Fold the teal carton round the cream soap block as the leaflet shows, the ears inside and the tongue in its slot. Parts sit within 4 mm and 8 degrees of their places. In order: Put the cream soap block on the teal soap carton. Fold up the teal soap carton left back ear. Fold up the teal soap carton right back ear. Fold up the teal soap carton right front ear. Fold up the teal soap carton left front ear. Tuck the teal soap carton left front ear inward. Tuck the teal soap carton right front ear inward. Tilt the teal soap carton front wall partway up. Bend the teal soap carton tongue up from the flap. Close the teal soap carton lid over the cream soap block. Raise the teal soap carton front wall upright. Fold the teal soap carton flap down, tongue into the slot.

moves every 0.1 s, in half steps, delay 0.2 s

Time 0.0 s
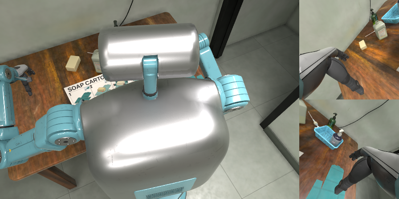C559 R538715448500600500478500598096t515488623i521606624m504606625e577704372 L359704397500600500522500402096t515512623i521394624m504394625e378683309

hold
B499501497
B497503490
B495506480
B492509469
B489512459
B487515451
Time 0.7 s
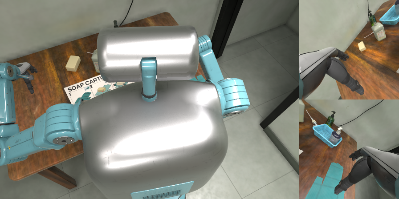C559 R544716443500600500484500599096t515488623i521606624m504606625e578704365 L363704403500600500516500401096t515512623i521394624m504394625e376683314

B486518444
B484520437
B483521431
B482522427
B481524424
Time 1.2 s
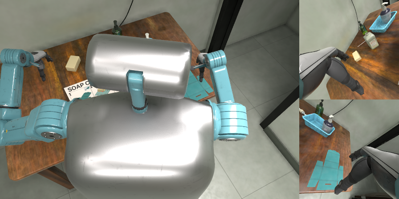C559 R560716423500600500504500600096t515488623i521606624m504606625e579704343 L375704419500600500496500400096t515512623i521394624m504394625e371683327

B480525423
B480524422
B481524423
B482523426
B483522430
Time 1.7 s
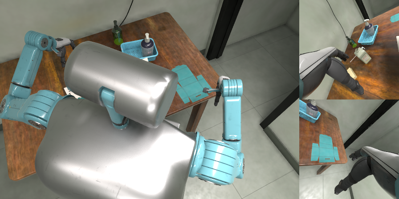C559 R577715388500600500533500594096t515488623i521606624m504606625e572704306 L399704439500600500467500406096t515512623i521394624m504394625e368683352

B484520434
B485518440
B486516448
B488513457
B491510465
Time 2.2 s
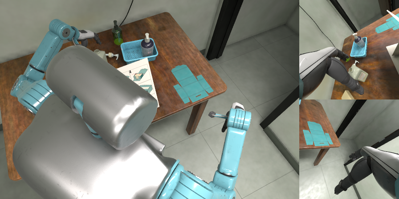C559 R583715355500600500556500583096t515488623i521606624m504606625e556704277 L423703450500600500444500417096t515512623i521394624m504394625e372683375

B494508475
B496505485
hold
hold
hold
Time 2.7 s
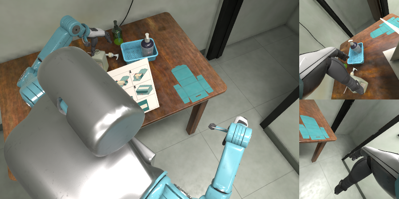C559 R582715342500600500564500577096t515488623i521606624m504606625e547704265 L434704453500600500436500423096t515512623i521394624m504394625e375683384

hold
hold
hold
hold
hold
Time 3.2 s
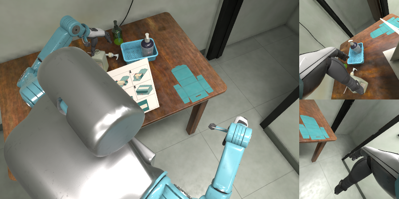C559 R583715342500600500564500577096t515488623i521606624m504606625e547704265 L434704453500600500436500423096t515512623i521394624m504394625e375683384

Ri499500500m500491500
Ri497500500m500470494
Ri495500500m501447474
Ri495500500m502448453
Rm502469456
Rm501490474
hold
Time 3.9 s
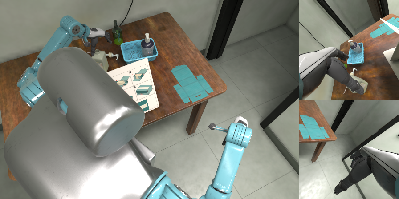C559 R583715342500600500564500577076t515488623i517605624m505554601e547704265 L434704453500600500436500423096t515512623i521394624m504394625e375683384

Rm500499498
hold
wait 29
R487500513500492500500t500503501i500497501 L485504506500484500500t500499500i500501500m500502500
R471500525500482500500 L468508515500468500500t500496501i500505501m500505500
R467500531500478500500 L462508518500462500500i500505501
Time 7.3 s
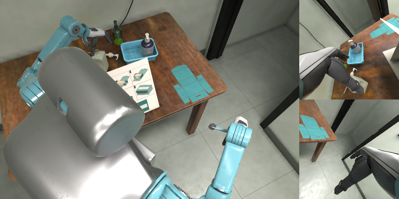C559 R582715342500600500564500577072t515488623i515605624m506543575e547704265 L434704453500600500436500423096t515512623i521394624m504394625e375683384

R467502531500478500500 L462508518500462500500t500494501i500505501m500505500
R467502531500478500500 L462508518500462500500t500494501m500501500
R467500531502478500500 L462510518500462500500t500488502i500507501m500502500
R467500531502480500500 L462510518500462502500t500498500i500501500
R467500531500480500500 L462508518500462502500t500493501i500504501m500504500
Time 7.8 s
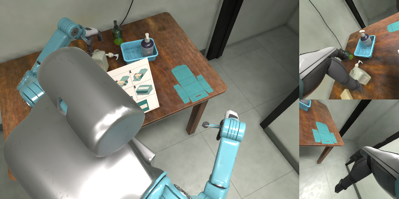C559 R574716349500600500549500587067t515491624i515603625m506543575e547704268 L424706457501600499464500407090t515505624i521401626m504400625e375685381

R467500531500478500500 L464508516500464500500t500505499i500497499m500501500
R469500531500478500500 L462508516502464500500
R467500531500478502500 L462508518502462502500
R467500531502478502500 L462508518500462500500i500499500
R467502531502480500500 L464510518500462500500
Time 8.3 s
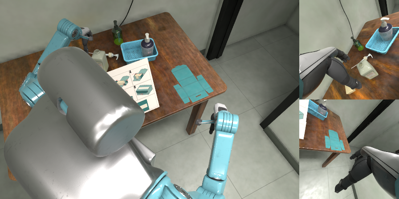C559 R565716358501600500530500595067t515491624i515603625m506543575e547704273 L414708461501600500498500400085t515502625i521403626m504402625e376687381

R469502531500480500500 L464510518500462502500
R467500531500478500500 L462508518500462502500
R467500531500478500500 L462508516500462500500
R467500531500480500500 L464508516500464500500
R467500531502478500500 L464508518502464500500
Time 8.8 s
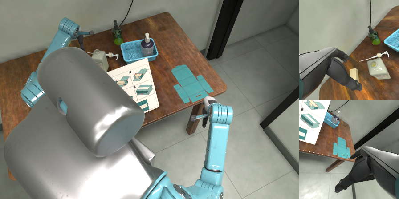C559 R556716366500600500511500599067t515491624i515603625m506543575e546702280 L403710466500600499534499406088t515504624i521402626m504401625e379688383

R467500531502478500500 L462508518502462502500
R467502529500480500500e506488523 L462510518500462502500
R469500531500480500500e516482522 L464510518500462500500
R469500531500478502500e514482522 L462508518500462500500
R467500531502478502500e514482524 L462508516500464500500
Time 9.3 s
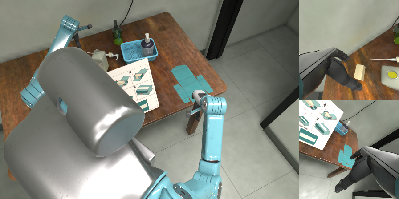C559 R547716374500600501491499600067t515491624i515603625m506543575e546700286 L393713471500600500564500423088t515504624i521402626m504401625e384687387

R467500529502478500500e514480524 L462508516500464502500
R467502529500480500500e509482525 L464508518500462502500
R467500531500480500500e507478529 L464508518502462500500
R467500531502478500500e509476529 L462508518502462500500
R469500531502478500500e503478530 L462508518500462500500
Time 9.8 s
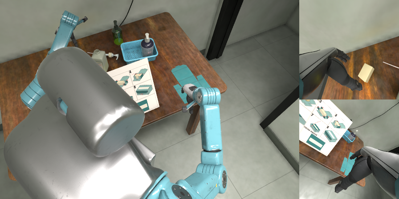C559 R538716382500600500471500596067t515491624i515603625m506543575e550695293 L383715475500600499587500450088t515505624i521402626m504401625e389684393

R469502531500480502500 L464508518500464502500
R469500529500480502500 L466508517500466502500
R480500516 L479506510500478500500
R493500505502496500500
hold
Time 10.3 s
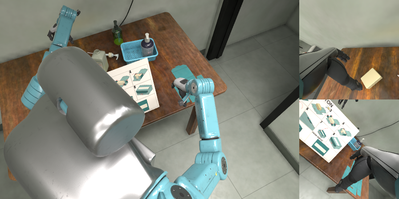C559 R529717390499600501453499588067t515491624i515603625m506543575e549689302 L373717480500600499599500483088t515505624i521402626m504401625e396675402

R500500500500500500500
R500500500
Le484494498
Le472486499
L498498500e470480501
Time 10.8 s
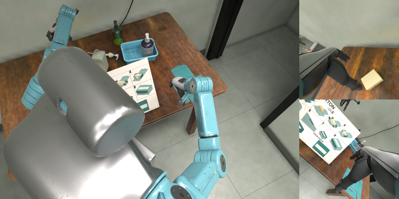C559 R528717391499600501451499587067t515491624i515603625m506543575e549689303 L372718480500600500599500486088t515505624i521402626m504401625e397674403

Le474478501
Le476476501
Le478474502
Le480472502
Le483472504
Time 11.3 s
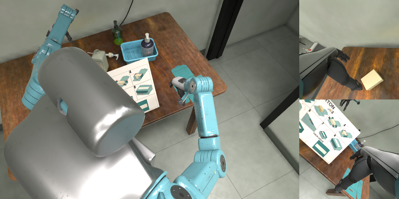C559 R528717391499600501451499587067t515491624i515603625m506543575e549690303 L372718480500600500599500486088t515505624i521402626m504401625e390669404

Le485474505
Le487474505
Le489474505
Le492474503
L500500500e494476503
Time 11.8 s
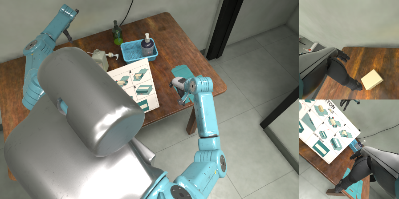C559 R528717391499600501451499587067t515491624i515603625m506543575e549689303 L372718480500600500599500486088t515505624i521402626m504401625e386662404

Le496476504
hold
Le498488502
hold
hold
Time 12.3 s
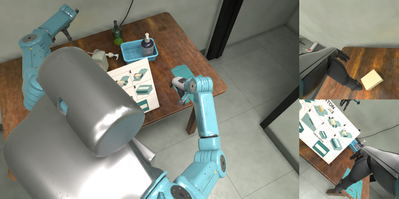C559 R528717391499600501451499587067t515491624i515603625m506543575e549689303 L372718480500600500599500486088t515505624i521402626m504401625e384656406

hold
hold
R500506500 L500508500e500512498
R500520500e504518500 L500520500e500528498
R500534500e506534501 L500534500e498544500
R502544500e506544501 L500544500500500502500e498554500
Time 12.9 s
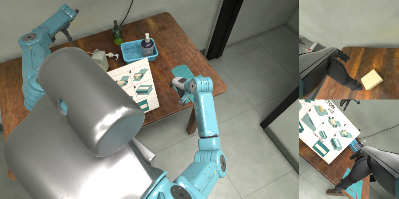C559 R528717391499600501451499587067t515491624i515603625m506543575e549690303 L372718480500600500599500486088t515505624i521402626m504401625e384656406

R502554500e506548501 L502554500e502558500
R500550500e506546501 L500548500e500552500
R500544500e506544503 L500542500e498546500
R500540500e506544503 L500540500e496544502
R500540500e508544503 L500540500e496546502
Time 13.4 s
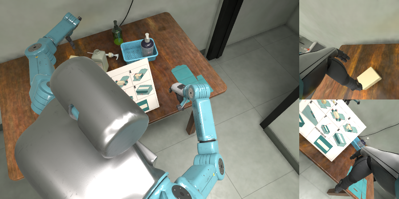C559 R528729391499600501451499587067t515491624i515603625m506543575e550701303 L372730480500600499599500486088t515505624i521402626m504401625e384670406

R500538500498500502500e508544505 L498538500e494544501
R500540500e508546505 L500540502e496544502
R498542500500500500500e508548503 L500542500e496546502
R500542500e508548501 L500542500e496546500
R500538500e510544503 L500538500e496544502
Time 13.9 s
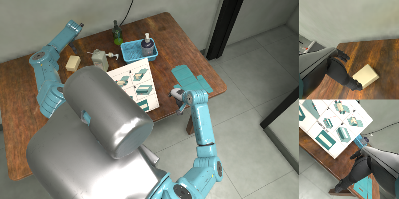C559 R528740391499600500452499587067t515491624i515603625m506543575e552713303 L372741480500600500599500486088t515505624i521402626m504401625e383682406

R500538500e510544503 L500538500e496544500
R500534500e512544503 L500534500e494544499
R500522500e513538507 L500522500e492538499
Le494524497
R500500500
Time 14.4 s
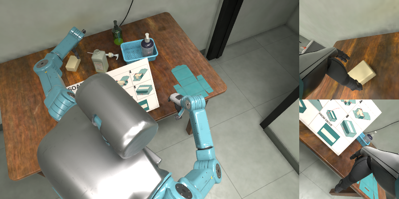C559 R528751391499600501452499587067t515491624i515603625m506543575e555725304 L372751480500600500599500486088t515505624i521402626m504401625e381694406

R500498500502500500500
hold
hold
hold
L500502500e498492500
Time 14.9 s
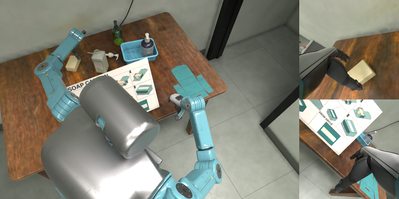C559 R528751391499600501452498587067t515491624i515603625m506543575e556728305 L372752480500600500599500486088t515505624i521402626m504401625e381697406

Le496482502
Le496478504
Le496478504
L500500500500500498500
Le496484502
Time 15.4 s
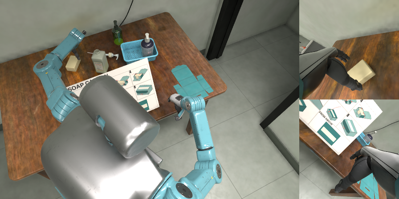C559 R528751391499600501452498587067t515491624i515603625m506543575e556728305 L372753480500600500599500486088t515505624i521402626m504401625e380694406

hold
hold
hold
L498524496
L497544492500502502500
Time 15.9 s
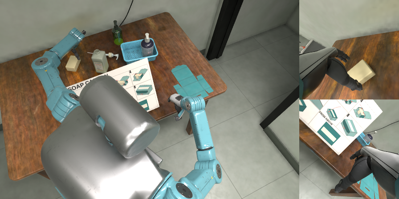C559 R528752391499600501452498587067t515491624i515603625m506543575e556728305 L372752480500600500599500486088t515505624i521402626m504401625e380691407

L499548494
L500540498
L500536500
L500532500
L500520500
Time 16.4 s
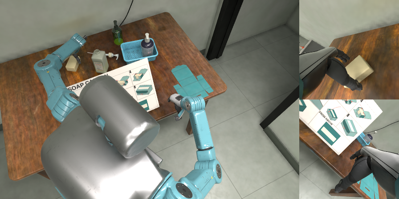C559 R528752391499600501452498587067t515491624i515603625m506543575e556728305 L372762479500600500599500485088t515505624i521402626m504401625e381695406

hold
hold
hold
Lt500495500i500504500m500505500
hold
Li500504500m500505500
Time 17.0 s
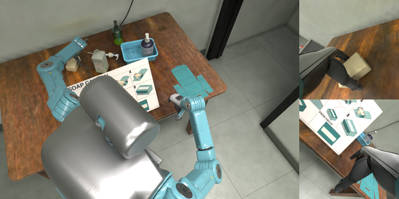C559 R528752391499600501452498587067t515491624i515603625m506543575e556728305 L372766479499600500599500485088t515504624i521402626m504401625e382697407

Lt500496500i500504500m500505500
Lt500496500i500504500m500505500
Lt500496500i500504500m500505500
Lt500496500i500504500m500505500
Lt500496500i500504500m500505500
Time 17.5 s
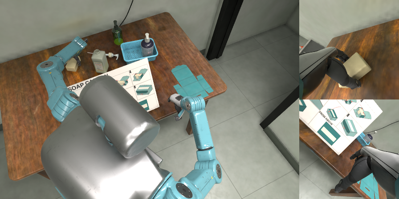C559 R528752391499600501452498587067t515491624i515603625m506543575e556728305 L372766479499600500599500485073t515497625i521409626m504410625e382697407

Lt500496500i500504500m500505500
Lt500496500i500504500m500505500
Lt500496500i500504500m500505500
Lt500501500i500504500m500505500
Li500504500m500505500
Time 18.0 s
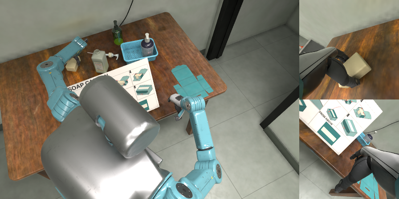C559 R528752391499600501452498587067t515491624i515603625m506543575e556728305 L372766479500600500599500485061t515493625i521415626m504417625e382697407

Li500505500m499500500
Li500505500m500499500
Li500505500
Lt500499500i500501500m500501500
Lt500488500i500507499m500505499
Lt501476498i500513498m500508499
Lt502469495i500518496m500510497
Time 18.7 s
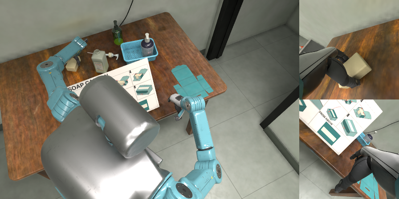C559 R528752391499600501452498587067t515491624i515603625m506543575e556728305 L372766479499600500599500485058t515494625i521422626m504420625e382697407

L500492500i499518496m500509498
L500474500t502470494i499521495m500512497
L496448502500508498500t502470495
L490424503500522496500
L471416507499532494500i500520496m501511498
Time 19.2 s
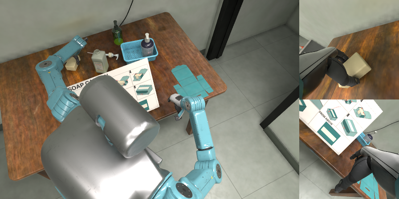C559 R528752391499600501452498587067t515491624i515603625m506543575e556728305 L372762479500600500599500484053t515490624i521423625m504422625e381696406

L450422515497534494500
L435432521497534494500
L429438525499534494500
L442452518500526496500
L471474509500514498500
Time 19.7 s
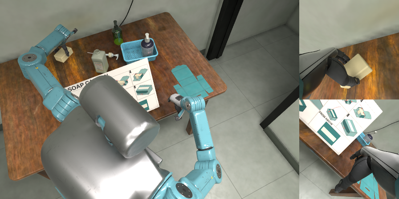C559 R528752391499600501452498587067t515491624i515603625m506543575e556728305 L360743483505600497590495457053t515491625i521423625m505423625e371680402

hold
hold
hold
B500499501
B501496504
B502492508
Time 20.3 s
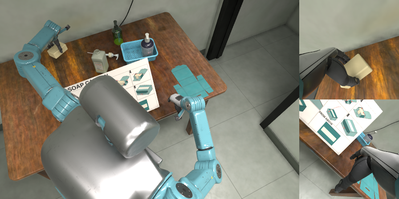C559 R528752391499600501452498587067t515491624i515603625m506543575e556728305 L355739484506600497585493449053t515491625i521423625m505423625e370675400

B503488512
B503484515
B504480519
B505476523
B506472527
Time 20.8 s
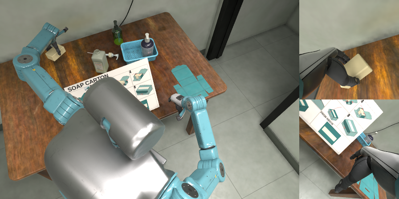C559 R529752391499600501449499586067t515491624i515603625m506543575e560728306 L353739478506600497587493452053t515491625i521423625m505423625e371675395

B507469531
B509466535
B510462538
B510458541
B510455544
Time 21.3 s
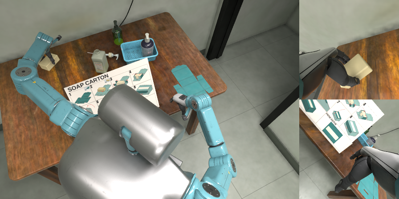C559 R532751391499600501439499579067t515491624i515603625m506543575e573728310 L347739459506600498592493462053t515491625i521423625m505423625e375675378

B512452547
B513449550
B513447553
B514444555
B515441558
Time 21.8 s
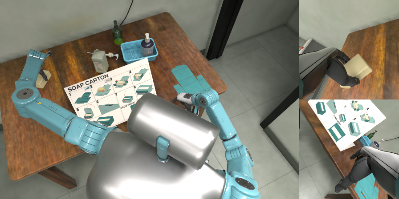C559 R538752393499600501426499568067t515491624i515603625m506543575e592728320 L344739427507600499597493478053t515491625i521423625m505423625e385675352

B516439560
B517438562
B517436564
B517434565
B518432567
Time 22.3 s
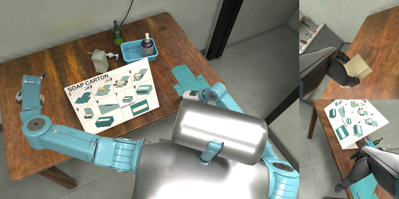C559 R546752397499600501412499547067t515491624i515603625m506543575e618728342 L349739381507600501600493503053t515491625i521423625m505423625e410675316

B519431568
B519431569
B519430570
B519429570
B519429570
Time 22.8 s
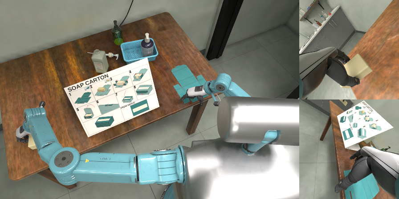C559 R552752402499600500403499525067t515491624i515603625m506543575e633728363 L365739340506600502596493527053t515491625i521423625m505423625e436675294

B519429571
B519429571
B519430570
Lt503469495m500511497 B519430569
B518431569
